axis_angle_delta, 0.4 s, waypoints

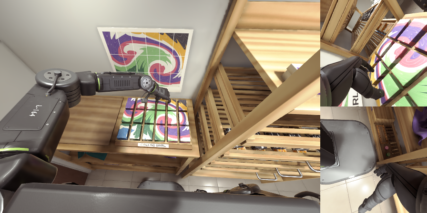R 82 -216 512, -49 -34 -80, 66 46 -60, 81, tips 13 -10 103, 18 89 104, 3 90 105, -11 90 102, -24 88 86. L 561 4 950, 21 0 -98, 0 100 0, 34, tips 12 -7 105, 12 -71 106, 5 -37 55, -9 -35 48, -18 -34 43. Base. Camera 127 2 1488, 60 3 -80, 5 -100 0

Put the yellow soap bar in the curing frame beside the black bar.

right position: 0.0 0.0 0.0; rotation: -0.84 -0.54 0.09 0.1; thumb: 0.0 0.0 0.0; index: 0.0 0.0 0.0; ring: 0.0 0.0 0.0; little: 0.0 0.0 0.0
left position: -5.1 12.6 6.0; rotation: -0.01 0.99 -0.15 0.6; gripper: 3.4; thumb: 0.0 0.0 0.0; index: 0.0 0.0 0.0; middle: 0.0 0.0 0.6; ring: 0.0 0.1 0.7; little: 0.0 0.2 0.6
base: 0.0 0.0 0.0
